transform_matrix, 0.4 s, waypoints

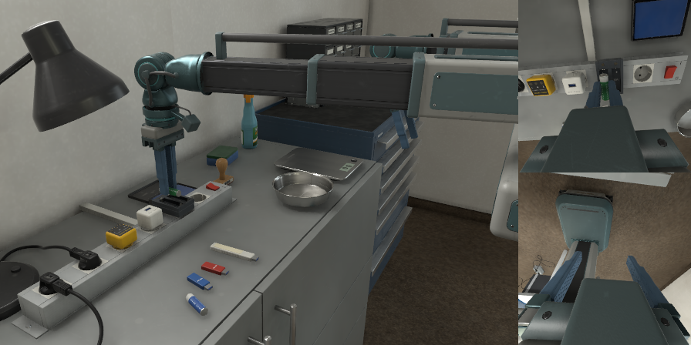R 377 -169 923, -35 -1 -94, 1 -100 1, 80. L 741 342 907, 0 0 -100, 0 -100 0, 13. Camera 144 954 1294, 48 -78 -39, -85 -52 -1
right matrix: 0.935 0.006 -0.354 0.377 0.003 -1.000 -0.008 -0.169 -0.354 0.006 -0.935 0.923; gripper: 0.080
left matrix: 1.000 0.000 0.002 0.741 0.000 -1.000 0.003 0.342 0.002 -0.003 -1.000 0.907; gripper: 0.013

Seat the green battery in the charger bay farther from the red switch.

right matrix: 0.935 0.006 -0.355 0.378 0.003 -1.000 -0.008 -0.170 -0.355 0.006 -0.935 0.915
left matrix: 1.000 0.000 0.002 0.741 0.000 -1.000 0.003 0.342 0.002 -0.003 -1.000 0.900; gripper: 0.000
